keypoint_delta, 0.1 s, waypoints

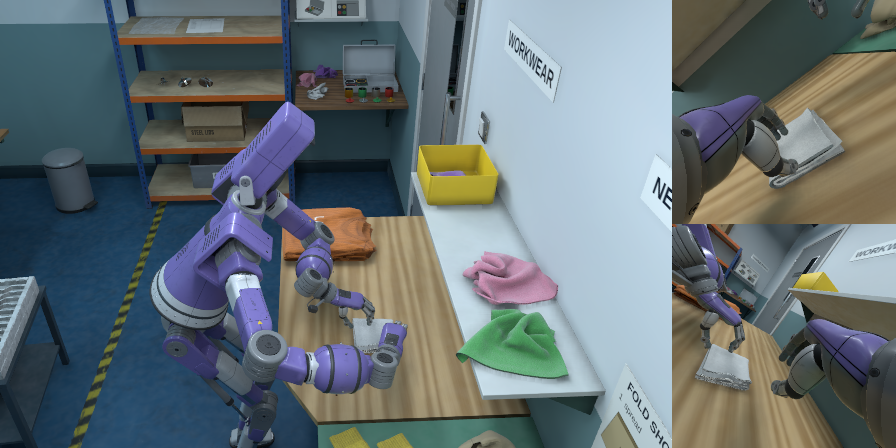R 164 1199 1185, 17 82 55, 24 -57 78, 34, tips 15 23 124, 21 71 125, 4 71 125, -13 71 122. L 83 1301 1370, 30 95 1, -95 30 -1, 43, tips 15 -18 124, 21 -76 125, 4 -76 125, -12 -76 122. Base. Camera 2141, 0 56 83, 100 -1 0

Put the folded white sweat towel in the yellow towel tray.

R500500500500503496502497503t500500500i500501500m501500501r500499500 L498506498505499499496501498t500500500i500500500m500500500r500500500 B500500500
